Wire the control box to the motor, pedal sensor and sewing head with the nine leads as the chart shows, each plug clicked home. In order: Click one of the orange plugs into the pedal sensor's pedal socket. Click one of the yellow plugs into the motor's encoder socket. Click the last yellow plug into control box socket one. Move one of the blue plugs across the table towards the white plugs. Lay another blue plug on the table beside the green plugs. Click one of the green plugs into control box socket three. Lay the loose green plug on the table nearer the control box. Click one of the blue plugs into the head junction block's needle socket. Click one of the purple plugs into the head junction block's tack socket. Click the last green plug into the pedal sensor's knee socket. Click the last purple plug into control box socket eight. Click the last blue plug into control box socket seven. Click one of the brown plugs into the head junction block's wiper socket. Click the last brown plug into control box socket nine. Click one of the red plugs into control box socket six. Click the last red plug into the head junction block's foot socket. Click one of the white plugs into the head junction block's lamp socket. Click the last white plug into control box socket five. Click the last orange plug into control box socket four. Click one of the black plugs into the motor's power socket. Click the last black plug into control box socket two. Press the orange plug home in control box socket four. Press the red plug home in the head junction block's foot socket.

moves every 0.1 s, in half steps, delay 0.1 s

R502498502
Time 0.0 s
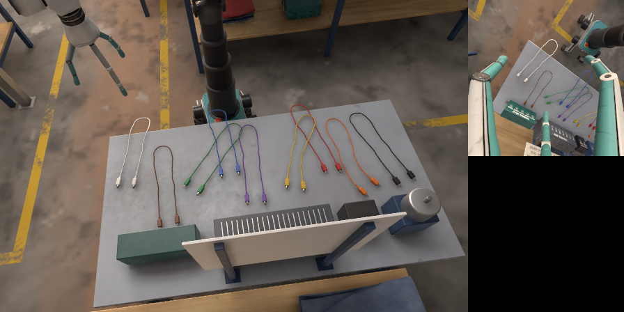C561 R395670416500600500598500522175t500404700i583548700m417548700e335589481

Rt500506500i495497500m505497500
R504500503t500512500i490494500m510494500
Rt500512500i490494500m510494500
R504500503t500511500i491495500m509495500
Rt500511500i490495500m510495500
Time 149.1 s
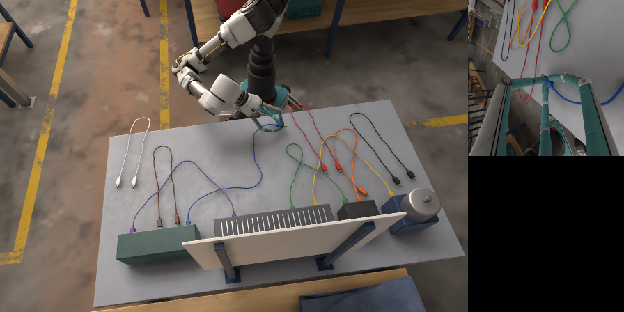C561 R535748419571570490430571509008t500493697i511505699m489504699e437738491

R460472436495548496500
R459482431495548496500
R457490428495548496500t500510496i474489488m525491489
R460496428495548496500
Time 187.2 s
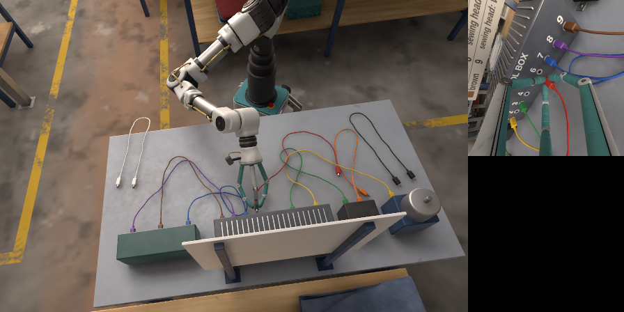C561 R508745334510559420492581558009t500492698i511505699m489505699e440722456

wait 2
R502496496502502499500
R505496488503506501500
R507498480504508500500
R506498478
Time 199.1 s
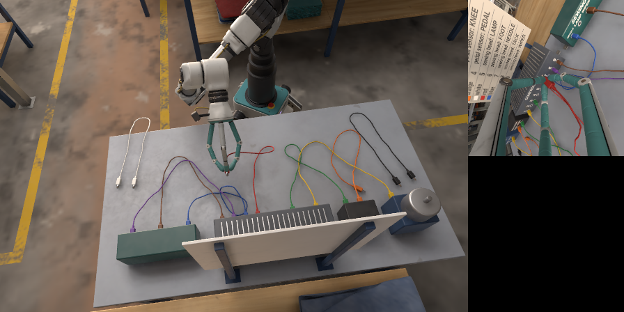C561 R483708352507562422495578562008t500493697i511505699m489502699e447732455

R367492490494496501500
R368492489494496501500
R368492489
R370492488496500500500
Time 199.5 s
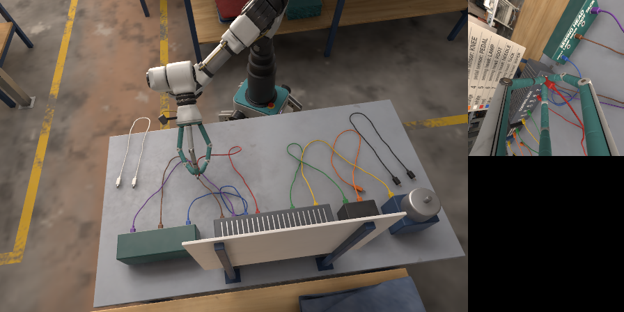C561 R460707350510560421493580560008t500493697i511505699m489502699e444734462

R376490490
R393492491
R417492493
R450494497
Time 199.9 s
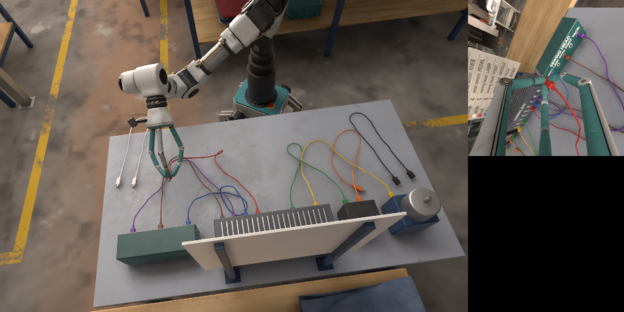C561 R439706347510559420493581559008t500493697i511505699m489502699e441731464

hold
hold
hold
hold
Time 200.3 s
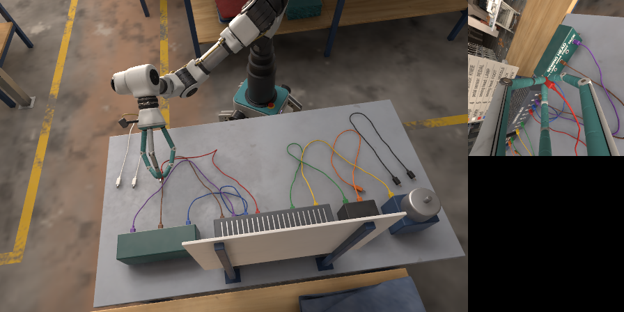C561 R435706347510559420493581559008t500493697i511505699m489502699e440730464

hold
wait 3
R489512493e508506490
R474526483
R454548469
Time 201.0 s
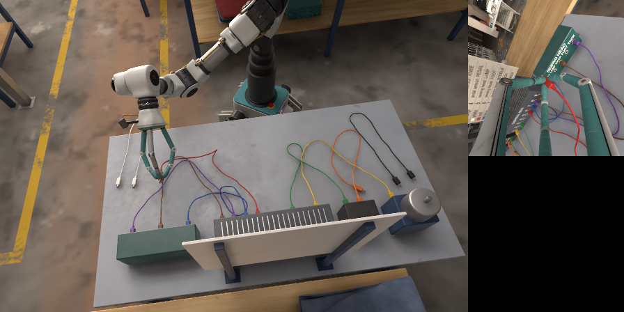C561 R434707346510559420493581559008t500493697i511505699m489502699e440730464

R442562460
R434574455
R434580451500500500500
R444588447e518506475
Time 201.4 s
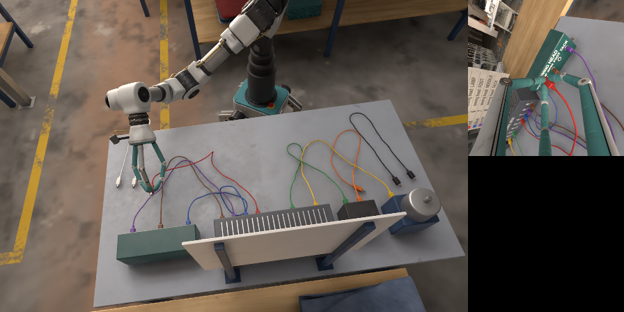C561 R424718339510559420493581559008t500493697i511505699m489502699e442731463

R453592444e523508468
R468594445e526510466
R480590447
R491574454
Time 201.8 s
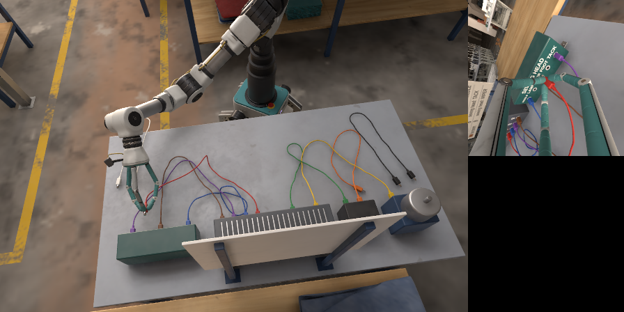C561 R416735329511559420493580559008t500493697i511505699m489502699e445733459

R499556466
R502532480
hold
hold
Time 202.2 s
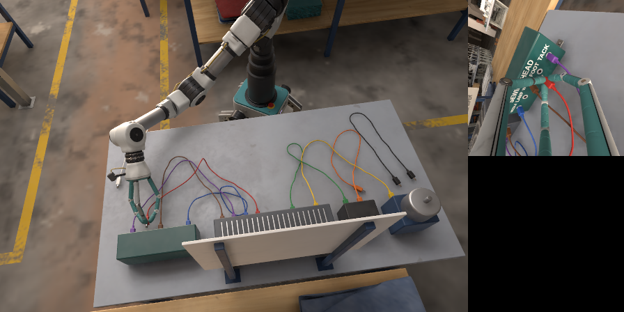C561 R415745323510559420493581559008t500493697i511505699m489502699e448734456

hold
hold
R501494495503500501500
R501494486507500500500
R501492478513498502500
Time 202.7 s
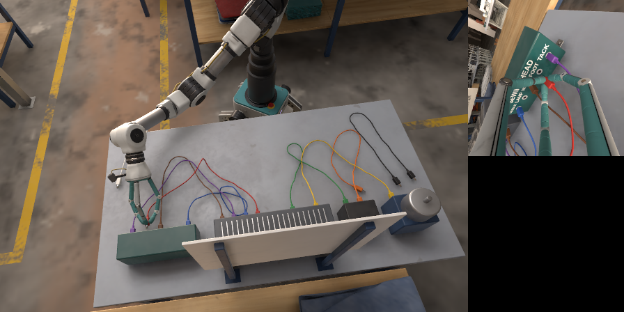C561 R415745322510560420493580559008t500493697i511505699m489502699e448734455

R501494478513498502500
R503494482
R504496484
R504498486503502501500
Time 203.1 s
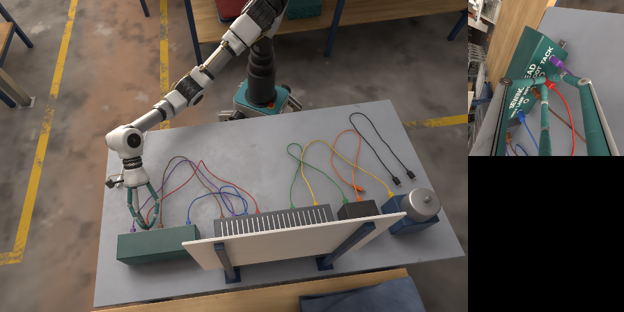C561 R415745318510565425491576564008t500493697i511505699m489502699e447727450

R504496486
hold
hold
R501498497
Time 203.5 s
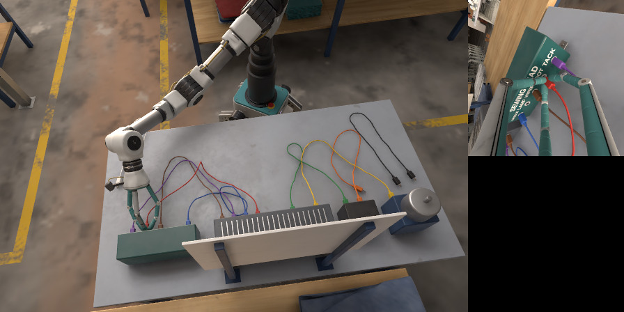C561 R416745317510566425492575565007t500494697i511506699m489503699e447725448

hold
hold
hold
R503498489t500515494i472483486m530488486
R503498482t500520491i467480482m535485482
